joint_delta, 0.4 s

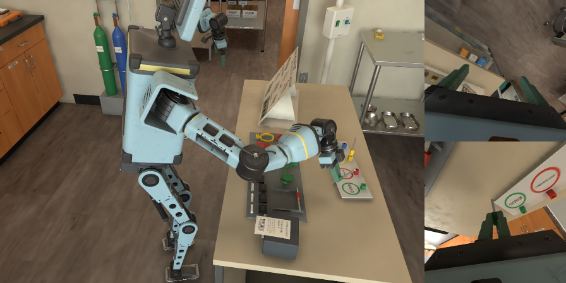R joints 72 45 -54 77 42 -88 69, 601 -442 98, 30 -33 -90, 72 69 -1, 12. L joints 138 79 -113 130 91 -102 52, 336 401 245, 8 22 -97, -6 97 22, 110. Torso joints 497. Base. Camera -44 -1281 992, 16 78 -60, 98 -20 -1

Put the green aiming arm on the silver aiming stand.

R470496469446355854345488 L500501500500500500499500 B500500500
